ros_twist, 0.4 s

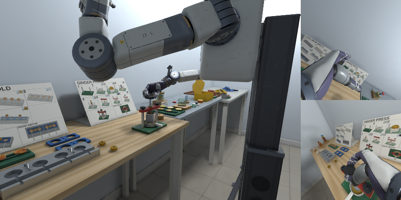R 438 -139 193, -16 79 -59, 97 24 6, 34, tips 14 21 124, 24 67 125, 6 74 126, -10 42 56, -22 42 51. L 552 137 605, 24 -91 -34, -95 -29 9, 96, tips 15 12 123, 21 -106 124, 4 -106 125, -13 -107 122, -28 -104 102. Base. Camera 2 779 368, 42 -89 -19, -90 -43 1

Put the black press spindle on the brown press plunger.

right_twist: {linear: {x: -0.003, y: 0.002, z: 0.002}, angular: {x: 0.00, y: -0.01, z: -0.35}}
right_gripper: {position: 0.032}
right_thumb: {thumb_x: -0.001, thumb_y: -0.050, thumb_z: 0.010}
right_index: {index_x: 0.004, index_y: 0.017, index_z: 0.003}
right_middle: {middle_x: -0.001, middle_y: 0.038, middle_z: 0.010}
right_ring: {ring_x: 0.000, ring_y: 0.000, ring_z: 0.000}
right_little: {little_x: 0.000, little_y: 0.000, little_z: 0.000}
left_twist: {linear: {x: 0.000, y: 0.000, z: 0.000}, angular: {x: 0.00, y: 0.00, z: 0.00}}
left_gripper: {position: 0.096}
left_thumb: {thumb_x: 0.000, thumb_y: 0.000, thumb_z: 0.000}
left_index: {index_x: 0.000, index_y: 0.000, index_z: 0.000}
left_middle: {middle_x: 0.000, middle_y: 0.000, middle_z: 0.000}
left_ring: {ring_x: 0.000, ring_y: 0.000, ring_z: 0.000}
left_little: {little_x: 0.000, little_y: 0.000, little_z: 0.000}
cmd_vel: {linear: {x: 0.000, y: 0.000}, angular: {z: 0.000}}
